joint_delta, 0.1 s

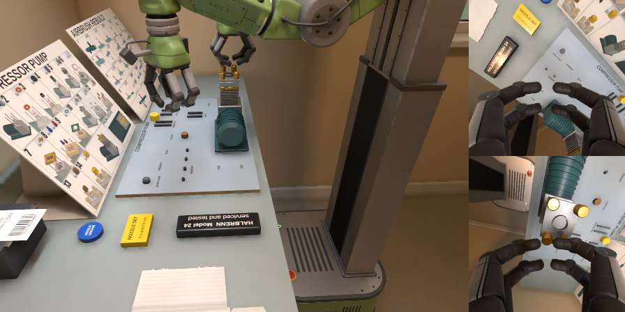R joints -30 -39 68 83 111 150 130, 351 -74 1004, 3 -12 -99, 97 26 0, 16, tips 18 -16 131, 18 17 131, -18 13 131, -18 -13 130. L joints 6 -10 55 67 120 147 -115, 490 238 1007, 0 0 -100, 65 -76 0, 15, tips 19 15 131, 18 -16 131, -18 -15 130, -18 15 130. Torso joints 848. Base. Camera 389 846 1278, -4 -83 -55, -100 5 0

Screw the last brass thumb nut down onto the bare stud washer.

R498477517500573409289498t500501500i500498500m500501500r500499500 Lt500500500i500500500m500501500r500500500 B500500500
